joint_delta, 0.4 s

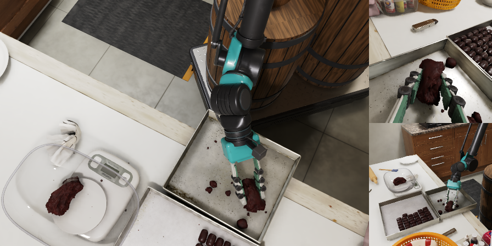R joints -55 37 154 35 52 131, 513 605 776, -2 76 -64, 100 3 0, 36. Camera 726 726 1713, -11 -35 -93, -96 29 0

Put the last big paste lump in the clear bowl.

R509425408492501509493
